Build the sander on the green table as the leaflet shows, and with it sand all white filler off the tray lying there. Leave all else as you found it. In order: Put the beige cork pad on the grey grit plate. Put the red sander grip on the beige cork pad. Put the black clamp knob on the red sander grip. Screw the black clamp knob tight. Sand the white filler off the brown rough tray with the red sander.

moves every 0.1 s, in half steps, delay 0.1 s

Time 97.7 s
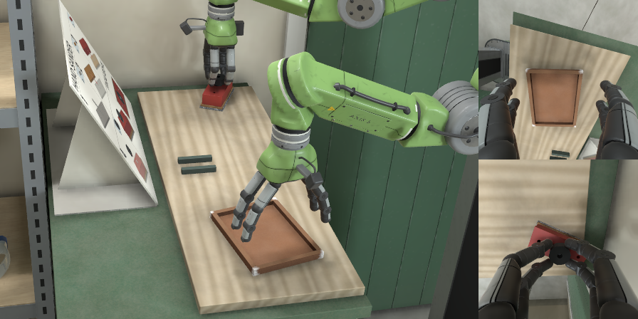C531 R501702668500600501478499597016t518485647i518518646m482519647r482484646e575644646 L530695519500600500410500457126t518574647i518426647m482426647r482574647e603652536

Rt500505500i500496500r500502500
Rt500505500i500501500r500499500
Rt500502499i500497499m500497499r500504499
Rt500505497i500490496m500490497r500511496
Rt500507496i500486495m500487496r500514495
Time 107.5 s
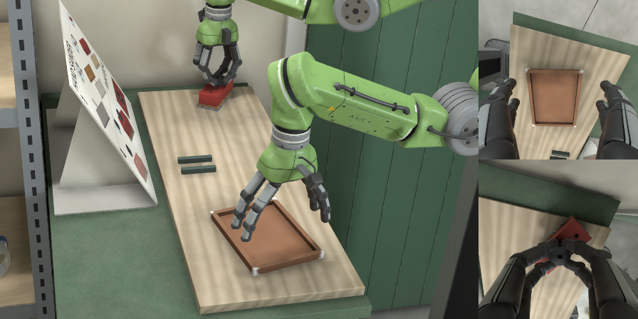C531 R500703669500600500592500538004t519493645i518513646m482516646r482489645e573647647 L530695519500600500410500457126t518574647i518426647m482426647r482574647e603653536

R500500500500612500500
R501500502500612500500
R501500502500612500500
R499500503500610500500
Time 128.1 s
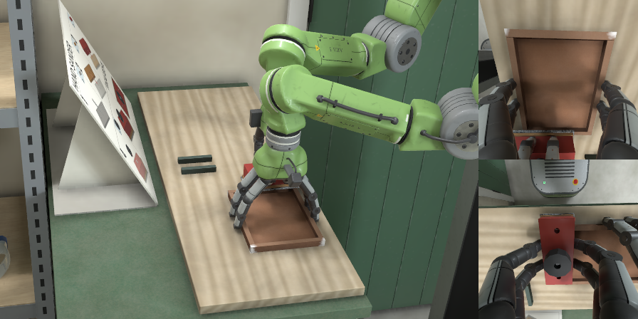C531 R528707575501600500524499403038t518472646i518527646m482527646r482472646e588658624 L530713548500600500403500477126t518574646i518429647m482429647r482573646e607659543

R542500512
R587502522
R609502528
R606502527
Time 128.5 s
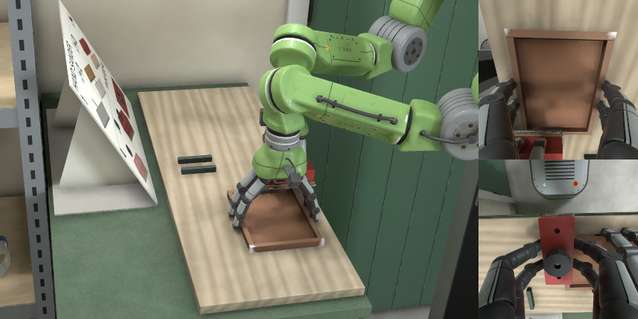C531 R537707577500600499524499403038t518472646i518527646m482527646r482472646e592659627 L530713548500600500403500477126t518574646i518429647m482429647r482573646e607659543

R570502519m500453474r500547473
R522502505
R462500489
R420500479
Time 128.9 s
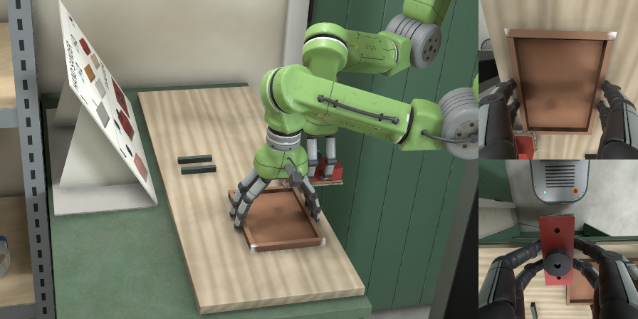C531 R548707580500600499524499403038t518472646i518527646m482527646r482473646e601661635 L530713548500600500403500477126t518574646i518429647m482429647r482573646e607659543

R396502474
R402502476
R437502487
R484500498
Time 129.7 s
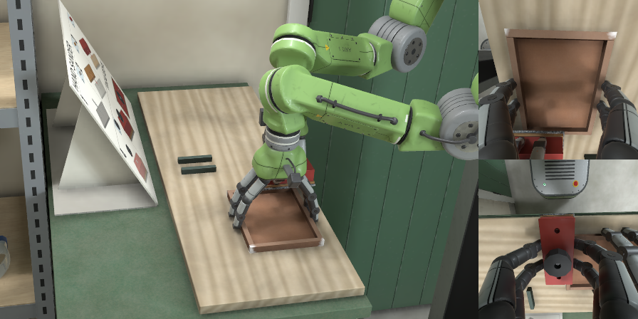C531 R537707577500600499524499403038t518472646i518527646m482527646r482473646e592659627 L530713548500600500403500477126t518574646i518429647m482429647r482573646e607659543

R570502519
R527500507
R504490500
R500478504
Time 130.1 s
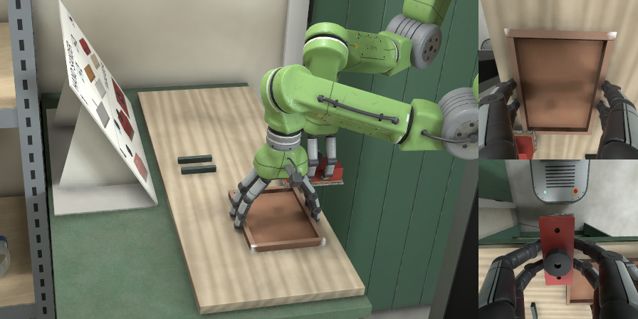C531 R549707580500600499524500403038t518472646i518527646m482527646r482473646e601661635 L530713548500600500403500477126t518574646i518429647m482429647r482573646e607659543

R489468534
R476464568
R464474591
R461484590
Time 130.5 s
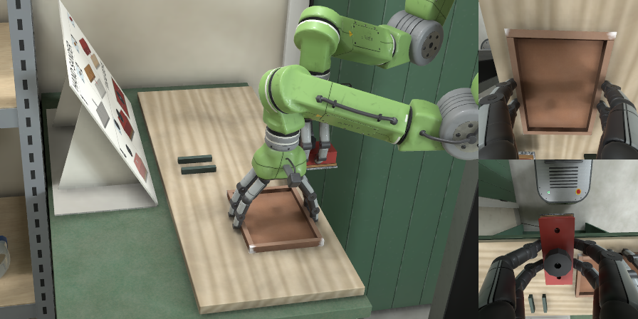C531 R545701589501600499524499403038t518472646i518527646m482527646r482473646e602659636 L530713548500600500403500477126t518574646i518429647m482429647r482573646e607659543

R472494559
R488496523
hold
hold
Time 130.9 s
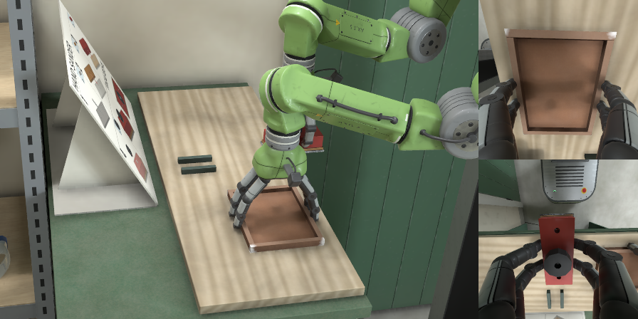C531 R540701599501600499524499403038t518472646i518527646m482527646r482473646e604658638 L530713549500600500403500477126t518574646i518429647m482429647r482573646e607659543

hold
hold
hold
L503498501500456500500
L503496501500412500500
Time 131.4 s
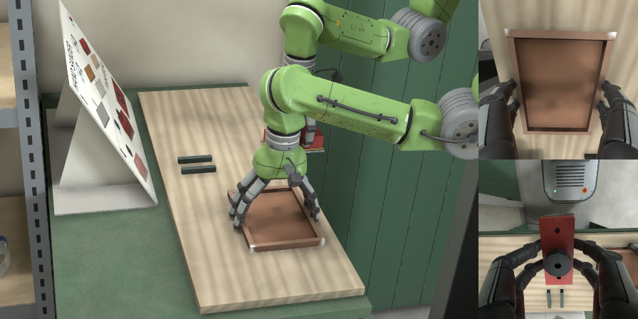C531 R540701599500600500524500403038t518472646i518527646m482527646r482473646e604658638 L530713548500600500403500477126t518574646i518429647m482429647r482573646e607659543

L502494499500392500500
L502494499502392499500
L502494499500390500500
L503496501500392500500
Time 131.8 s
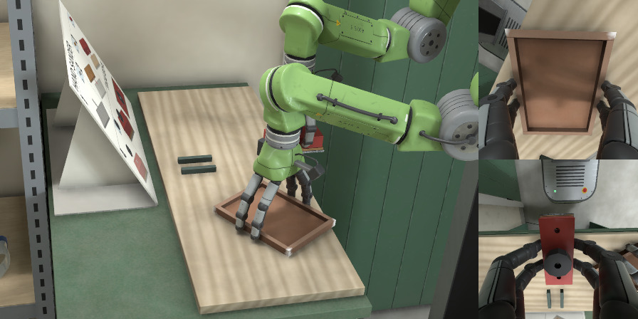C531 R540701599500600500524500403038t518472646i518527646m482527646r482473646e604658638 L530713548500600500440500420126t518574646i518429647m482429647r482573646e607660543

L501496502500392500500
L503500501500392500500
L502500499500392500500t500462505i500567497m500567497r500431498
L500498500500392500500
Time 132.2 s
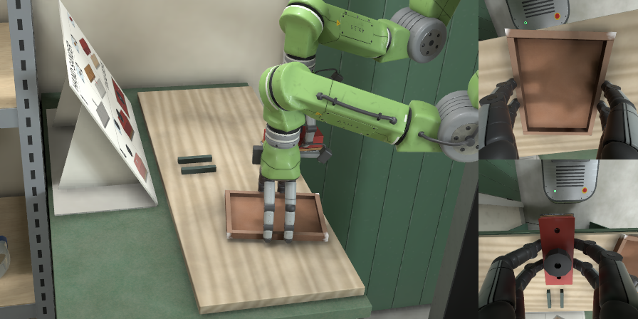C531 R540701599500600500524500403038t518472646i518527646m482527646r482473646e604658638 L530712548500600500514500401126t518574646i518429647m482429647r482573646e607660543

L502498499500390500500
L503498501500390500500
Re503490501 L503500501500392500500e498504501
L502500499500392500500
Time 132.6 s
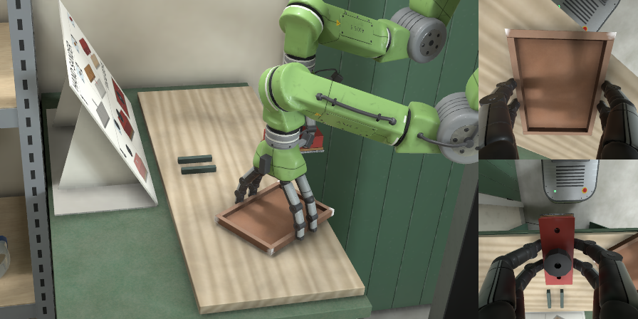C531 R540701599500600500524500403038t518472646i518527646m482527646r482473646e604658638 L530713548500600500580500440126t518574646i518429647m482429647r482573646e606661543

L502502499500392500500
R505498496 L502502499501398502500
R515500474 L503502501500434500500
R527502448 L503500501500474500500
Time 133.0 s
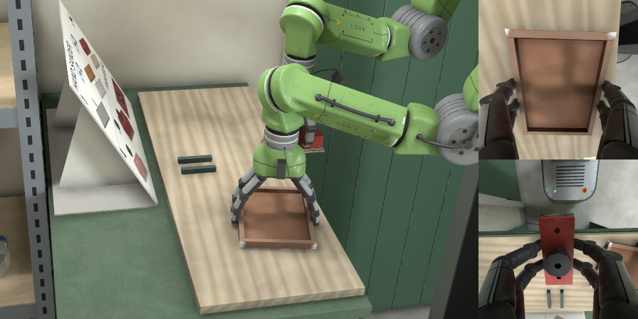C531 R540701599500600500524500403038t518472646i518527646m482527646r482473646e604657638 L530713548500600500599500511126t518574646i518429647m482429647r482573646e606662543

R535504436
R536506433
R537516440
R533524450 L502498499500500500500
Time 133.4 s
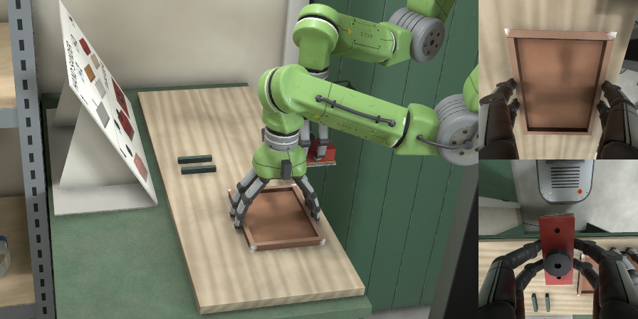C531 R546702587500600500524500403038t518472646i518527646m482527646r482473646e602658636 L530713549500600500597500523126t518574646i518429647m482429647r482573646e606662543

R520526471
R501518488 L503498501
R458508488
R423502484
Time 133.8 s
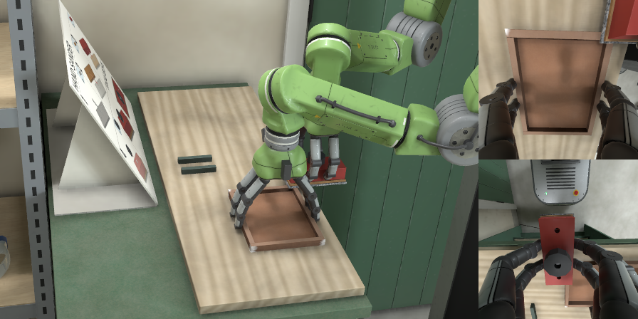C531 R550707580500600500524500403038t518472646i518527646m482527646r482473646e601660635 L530713548500600500597500523126t518574646i518429647m482429647r482573646e606662543

R433502486
R479502496
R542502512 L503498501500500500500
R585502523
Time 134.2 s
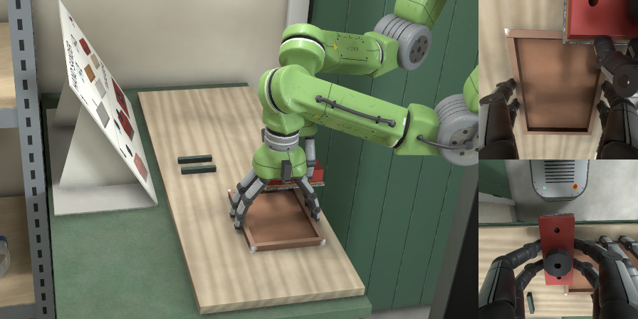C531 R539707577501600499524499403038t518472646i518527646m482527646r482473646e594659629 L530713548500600500597500523126t518574646i518429647m482429647r482573646e606662543

R573502520
R526502508
R461500491
R421500481
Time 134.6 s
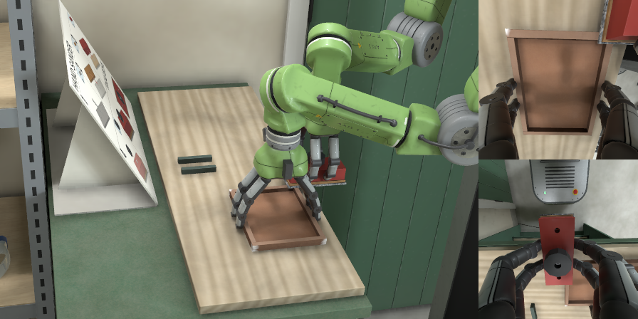C531 R550707580500600499524499403038t518472646i518527646m482527646r482473646e602660635 L531713549500600500597500523126t518574646i518429647m482429647r482573646e606662543

R434502484
R479502496
R543502513
R585502523
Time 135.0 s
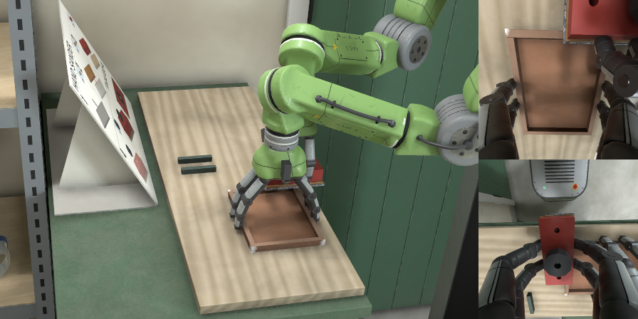C531 R539707577501600499524499403038t518472646i518527646m482527646r482473646e594659629 L530713548500600500597500523126t518574646i518429647m482429647r482573646e606662543

R574502519
R527502507
R463500490
R421500481
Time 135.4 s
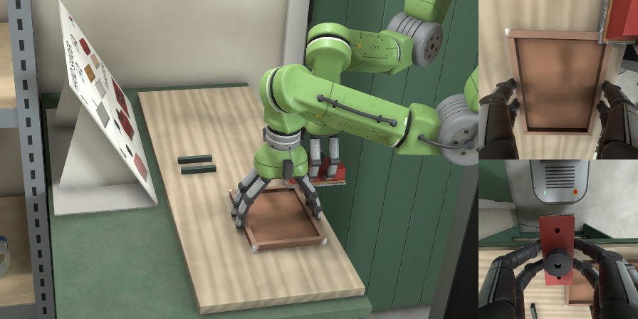C531 R550707580500600499524499403038t518472646i518527646m482527646r482473646e602660635 L531713549500600500597500523126t518574646i518429647m482429647r482573646e606662543

R434502484
R480502496
R544502511
R587502522
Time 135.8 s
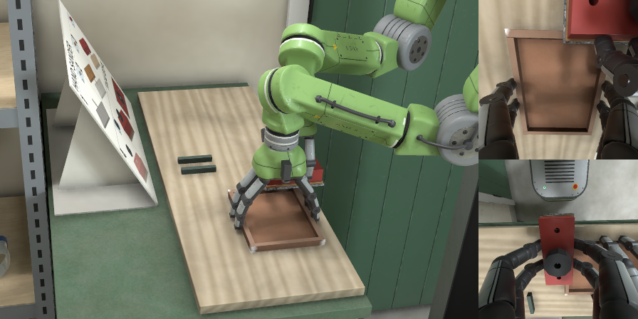C531 R539707577501600499524499403038t518472646i518527646m482527646r482473646e594659629 L530713548500600500597500523126t518574646i518429647m482429647r482573646e606662543

R575502521m500453475
R526502508
R460500489
R420500479
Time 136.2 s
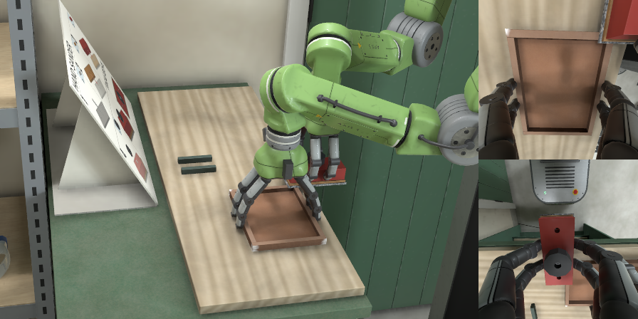C531 R550707580500600499524499403038t518472646i518527646m482527646r482473646e602660635 L531713549500600500597500524126t518574646i518429647m482429647r482573646e606662543

R435502483
R480502496
R545502513
R585502523
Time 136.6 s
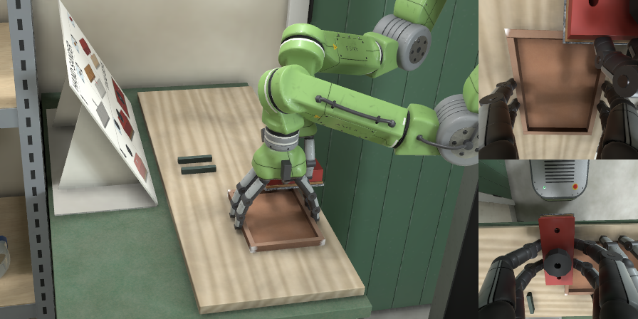C531 R539707577501600499524499403038t518472646i518527646m482527646r482473646e594659629 L530713548500600500597500523126t518574646i518429647m482429647r482573646e606662543

R575502521 Lt501463505m499567497r499430498
R527502507
R463500490
R421500481
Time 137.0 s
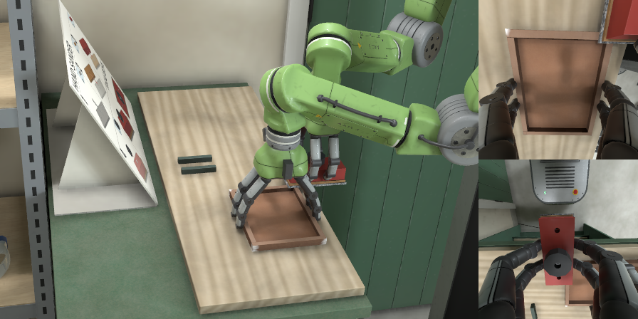C531 R550707580500600499524499403038t518472646i518527646m482527646r482473646e602660635 L531713549500600500597500523126t519574646i518429647m482429647r482573646e606662543

R432500485
R478502495
R544502511
R587502522
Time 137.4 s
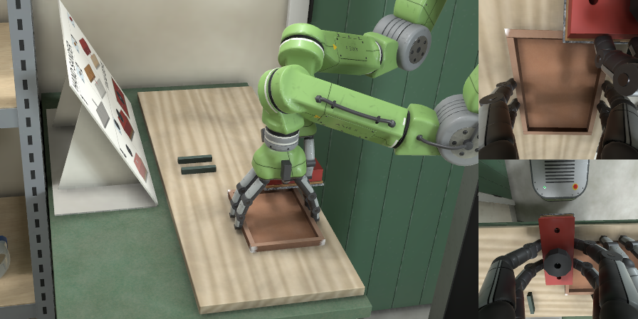C531 R538707577501600499524499403038t518472646i518527646m482527646r482473646e594659629 L530713548500600500597500523126t519574646i518429647m482429647r482573646e606662543

R575502521
R527502507
R462500489
R420500479
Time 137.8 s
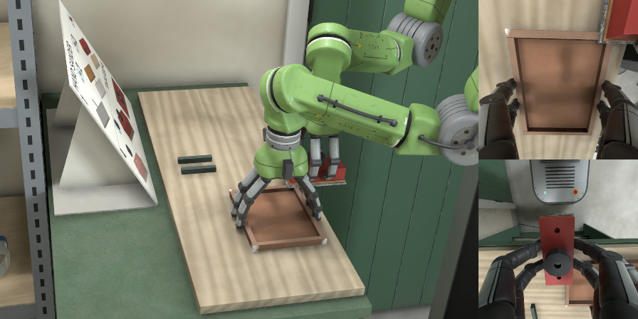C531 R550707580500600499524499403038t518472646i518527646m482527646r482473646e602660635 L531713549500600500597500523126t519574646i518429647m482429647r482573646e606662543

R434500484
R473502494
hold
R506502504
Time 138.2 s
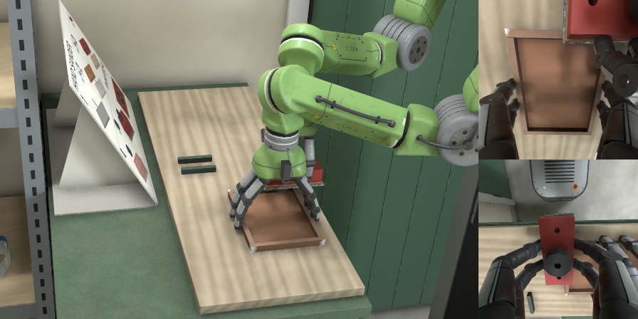C531 R538707577501600499524499403038t518472646i518527646m482527646r482473646e594659629 L530713548500600500597500523126t519574646i518429647m482429647r482573646e606662543

hold
hold
R504492500
R503482507
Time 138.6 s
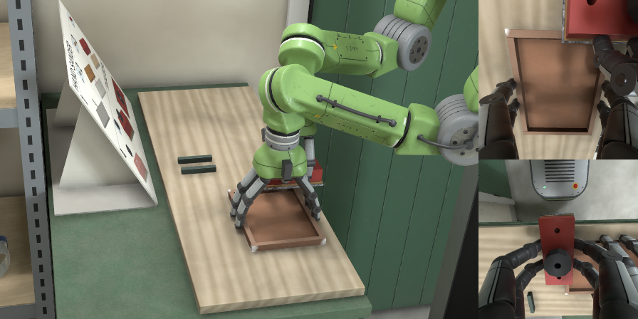C531 R538707577501600499524499403038t518472646i518527646m482527646r482473646e594659629 L530713548500600500597500524126t519574646i518429647m482429647r482573646e606662543

R495478542
R482480576
R466486576
R448490554
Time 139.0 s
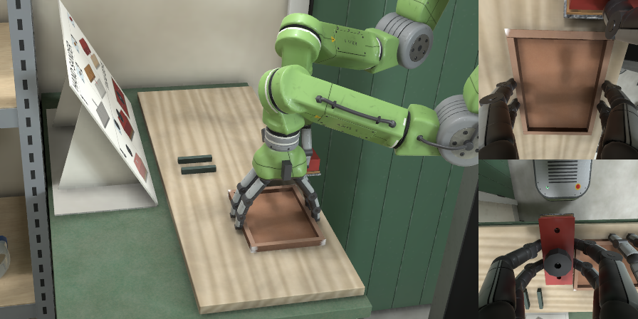C531 R536704585501600500524499403038t518472646i518527646m482527646r482473646e596659632 L530713548500600500597500523126t519574646i518429647m482429647r482573646e606662543

R425494518
R408496491
R400496477
R404496471
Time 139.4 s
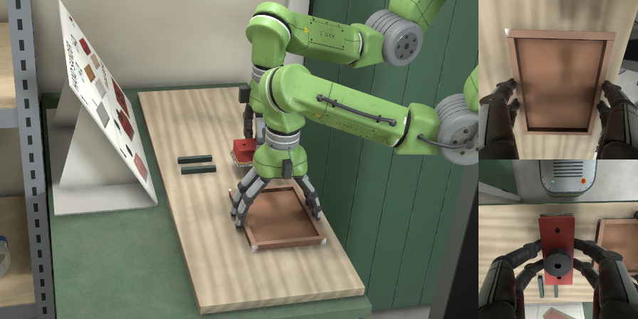C531 R522703591501600500524499403038t518472646i518527646m482527646r482473646e587657628 L530713549500600500597500523126t519574646i518429647m482429647r482573646e606662543

R428494458
R458494440
R493498420
R515502412
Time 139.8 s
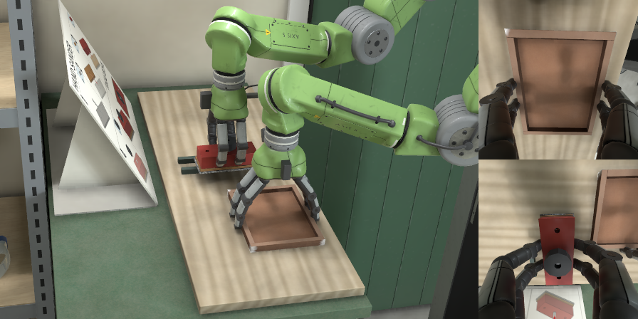C531 R506704582501600500524500403038t518472646i518527646m482527646r482473646e572652620 L530713548500600500597500523126t519574646i518429647m482429647r482573646e606662543

R520506436
R512510473
R505514496
R496514500
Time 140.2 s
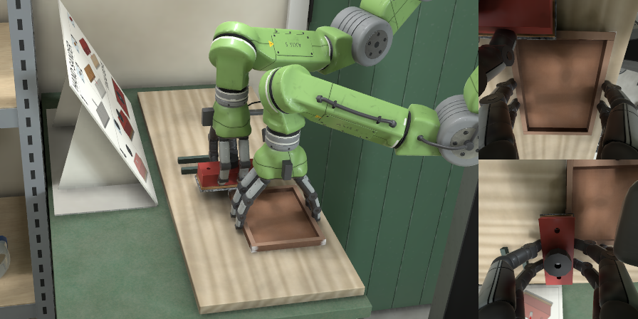C531 R508705570501600500524500403038t518472646i518527646m482527646r482473646e571651614 L530713548500600500597500523126t519574646i518429647m482429647r482573646e606662543

R457506491
R423502484
R436502485
R480500496
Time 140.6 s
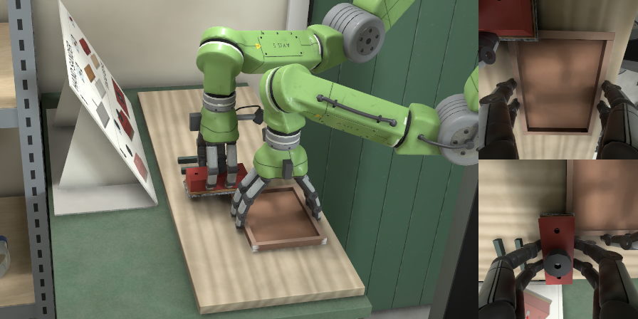C531 R500707568501600500524500403038t518472646i518527646m482527646r482473646e563647611 L530713548500600500597500524126t519574646i518429647m482429647r482573646e606662543

R544500511
R586500521
R574500519
R527502507
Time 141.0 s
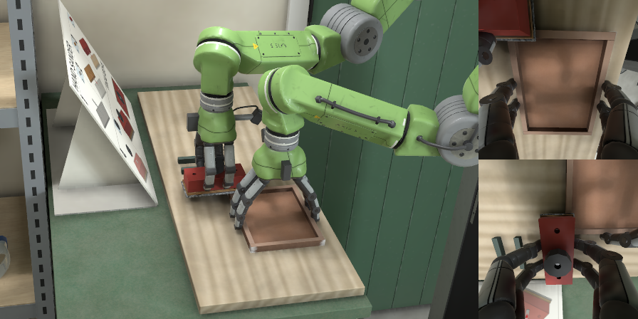C531 R504707569501600499524499403038t518472646i518527646m482527646r482473646e568650613 L530713548500600500597500523126t519574646i518429647m482429647r482573646e607662543

R463502490
R421502481
R432502485
R479500496
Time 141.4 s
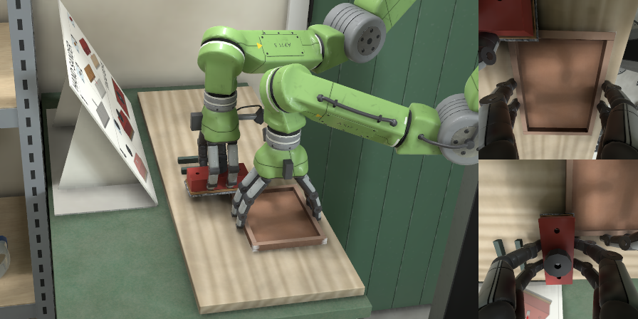C531 R500707568501600500524499403038t518472646i518527646m482527646r482473646e564647611 L531713549501600500597500524126t519574646i518429647m482429647r482573646e606662543

R545498513
R587498522
R576500518 Lt499464505r500429497
R527502507
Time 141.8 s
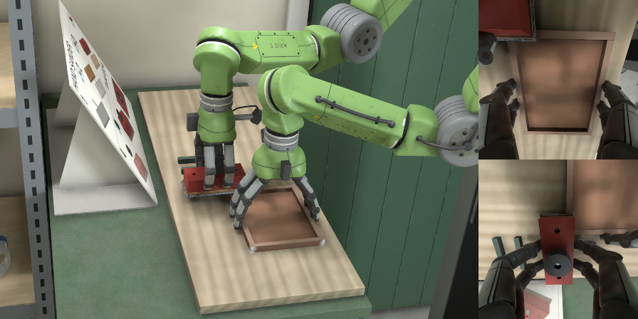C531 R504707569501600499524499403038t518472646i518527646m482527646r482473646e568650613 L530713548500600500597500523126t519574646i518429647m482429647r482573646e607662543

R460502489
R418502480
R432502485
R481500497
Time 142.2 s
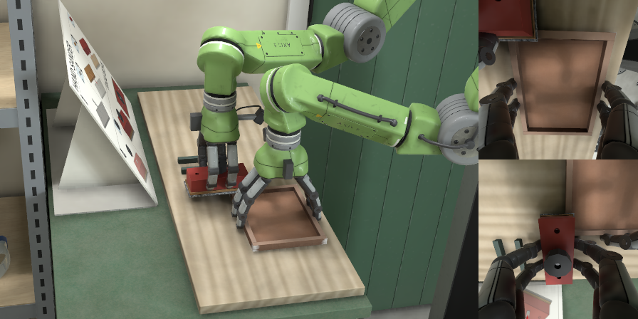C531 R500707568501600500524499403038t518472646i518527646m482527646r482473646e563647611 L531713548500600500597500523126t518574646i518429647m482429647r482573646e606662543

R547498512
R587498522
R574500519
R526502508
